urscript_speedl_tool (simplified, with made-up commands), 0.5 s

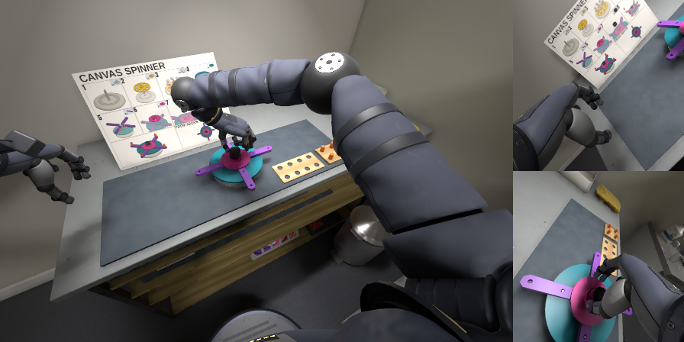R -62 403 475, 0 100 0, 97 0 25, 44, tips 15 16 124, 24 75 125, 6 76 126, -9 39 64, -22 39 59. L -387 322 253, 0 100 0, 20 0 -98, 49, tips 15 -15 125, 24 -79 125, 7 -79 126, -10 -41 66, -21 -39 59. Base. Camera 1356, 0 74 68, 100 0 0

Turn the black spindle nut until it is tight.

right: speedl(in_tool([0.003, 0.067, 0.002, 0.00, 0.00, -0.52]), a=5)
right: rq_move(148)
right: set_thumb([0.000, 0.003, 0.000])
right: set_index([0.000, 0.000, 0.000])
right: set_middle([0.000, 0.000, 0.000])
right: set_ring([-0.001, 0.003, 0.003])
right: set_little([0.000, 0.000, 0.000])
left: speedl(in_tool([0.000, 0.000, 0.000, 0.00, 0.00, 0.00]), a=5)
left: rq_move(124)
left: set_thumb([0.000, 0.000, 0.000])
left: set_index([0.000, 0.000, 0.000])
left: set_middle([0.000, 0.000, 0.000])
left: set_ring([0.000, 0.000, 0.000])
left: set_little([0.000, 0.000, 0.000])
set_base([0.000, 0.000, 0.000])
